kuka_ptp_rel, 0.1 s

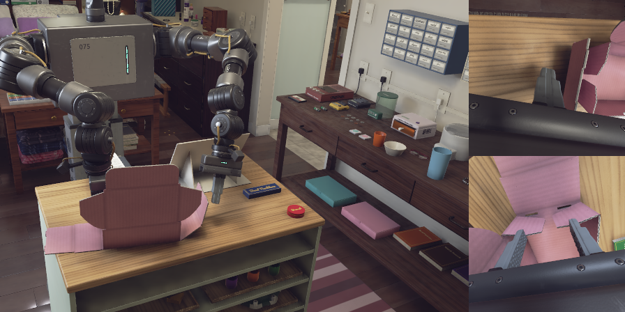R joints 98 11 -114 62 -71 18 65, 644 -185 79, 2 6 -100, -98 22 -1, 67. L joints 101 16 -127 70 -36 14 -41, 708 115 84, 31 -28 -91, -28 -94 19, 0. Torso joints 748. Base. Camera 1722 -448 771, -77 47 -43, 49 87 7

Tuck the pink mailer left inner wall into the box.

R: GRIP(67.3)
L: PTP_REL {A1 0.01, A2 0.04, A3 0.01, A4 0.16, A5 0.01, A6 -0.11, A7 0.05}
